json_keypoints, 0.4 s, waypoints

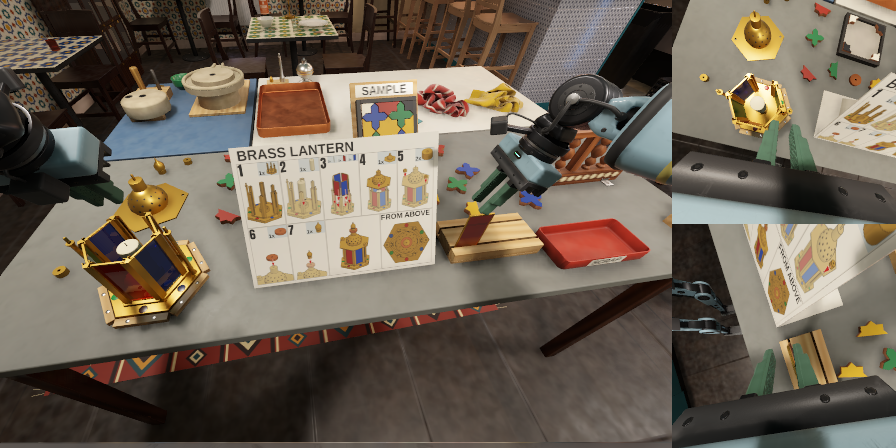R 580 -292 181, -1 36 -93, 100 5 0, 25. L 479 335 286, 42 7 -90, 19 -98 1, 16. Base. Head 0 47. Camera 172 0 556, 68 0 -73, 0 -100 0
{"right": {"points": [581.2, -335.4, 292.3, 557.0, -292.7, 180.5, 602.2, -290.5, 180.7]}, "left": {"points": [428.0, 326.4, 394.8, 482.2, 317.2, 286.6, 475.1, 352.8, 286.1]}, "base": [0.0, 0.0, 0.000], "head": [-0.001, 0.822]}

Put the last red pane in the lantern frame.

{"right": {"points": [593.6, -368.5, 288.4, 565.9, -329.0, 176.2, 610.8, -322.9, 176.4]}, "left": {"points": [428.3, 326.4, 395.1, 482.4, 317.2, 286.8, 475.3, 352.9, 286.4]}, "base": [-0.1, -0.1, 0.000]}
